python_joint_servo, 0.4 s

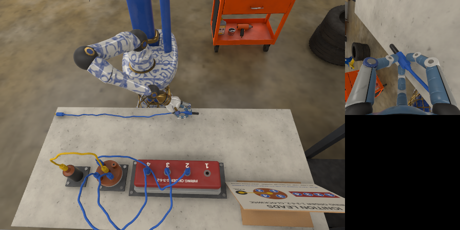R joints 36 64 59 137 57 -7 34, 349 270 51, 1 70 -71, -2 -71 -70, 20, tips 0 -19 145, 17 8 146, -16 6 146. Torso joints 547. Base. Camera 960 234 1014, -52 -4 -85, -2 100 -3
arm.servo_j([0.629, 1.124, 1.031, 2.385, 1.000, -0.126, 0.587])
arm.gripper.move(0.020)
arm.move_thumb(0.000, -0.019, 0.145)
arm.move_index(0.017, 0.008, 0.146)
arm.move_middle(-0.016, 0.006, 0.146)
torso.move(0.547)
base.move(0.000, 0.000, 0.000)

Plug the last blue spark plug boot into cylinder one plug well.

arm.servo_j([0.626, 1.089, 1.032, 2.389, 1.018, -0.100, 0.593])
arm.gripper.move(0.005)
arm.move_thumb(0.000, -0.016, 0.144)
arm.move_index(0.007, 0.004, 0.142)
arm.move_middle(-0.005, 0.004, 0.142)
